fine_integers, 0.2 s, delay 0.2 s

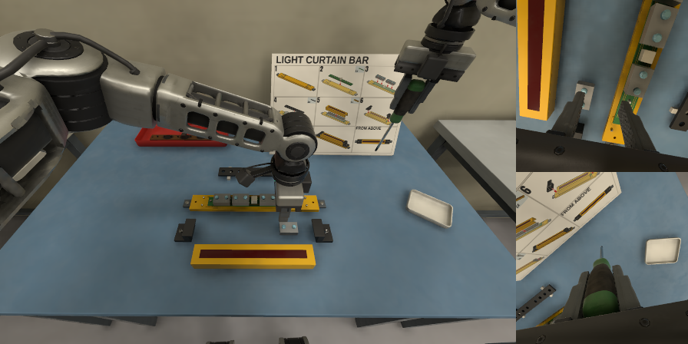R 526 -361 227, 0 0 -100, -48 -88 0, 29. L 362 -71 66, 0 0 -100, 100 -4 0, 46. Base. Head -2 49. Camera 118 -4 472, 66 -3 -75, -4 -100 0
52609,-36133,22735,-30395,7840,66,2882,36229,-7147,6581,22673,21681,14,4617,0,0,0,-418,8502

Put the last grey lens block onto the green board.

52596,-36119,22745,-30399,7844,63,1924,33391,-8801,4142,22660,21695,-30,4617,-5,5,2,-423,8495
